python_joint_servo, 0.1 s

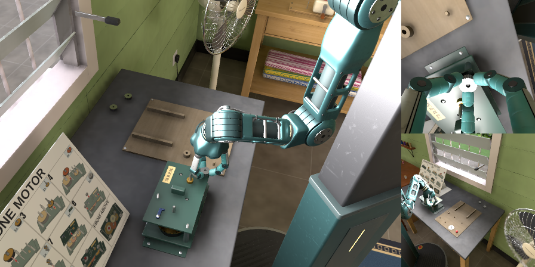R joints -90 -6 119 -43 -109 -102, 152 271 93, 0 0 -100, -100 8 0, 19, tips 0 -18 152, 15 9 151, -16 9 152. Torso joints 751. Base. Camera -434 617 892, 63 -34 -70, -40 -91 9
arm.servo_j([-1.565, -0.096, 2.076, -0.747, -1.909, -1.777])
arm.gripper.move(0.019)
arm.move_thumb(0.000, -0.018, 0.152)
arm.move_index(0.015, 0.009, 0.151)
arm.move_middle(-0.016, 0.009, 0.152)
torso.move(0.751)
base.move(0.000, 0.000, 0.000)

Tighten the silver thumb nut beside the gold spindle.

arm.servo_j([-1.563, -0.117, 2.102, -0.728, -1.838, -1.868])
arm.gripper.move(0.020)
arm.move_thumb(0.000, -0.019, 0.152)
arm.move_index(0.016, 0.009, 0.151)
arm.move_middle(-0.017, 0.010, 0.152)
